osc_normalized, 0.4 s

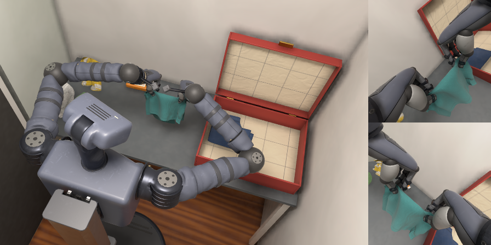R 513 -139 323, 0 18 -98, 97 25 5, 3, tips 15 36 125, 20 55 127, 3 54 126, -13 48 122, -28 49 109. L 514 -26 322, 0 -9 -100, -95 31 -3, 1, tips 17 -31 123, 21 -48 125, 3 -46 125, -13 -47 121, -28 -49 109. Base. Camera -348 -343 1484, 54 11 -83, 30 -95 7

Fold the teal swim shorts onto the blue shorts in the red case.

[0.000, 0.000, 0.000, 0.000, 0.000, 0.000, 1.00, 0.000, 0.000, 0.000, 0.000, 0.000, 0.000, 0.000, 0.000, 0.000, 0.000, 0.000, 0.000, 0.000, 0.000, 0.000, 0.000, 0.000, 0.000, 0.000, 0.000, 0.000, 1.00, 0.000, 0.000, 0.000, 0.000, 0.000, 0.000, 0.000, 0.000, 0.000, 0.000, 0.000, 0.000, 0.000, 0.000, 0.000, 0.008, 0.000, -0.008]
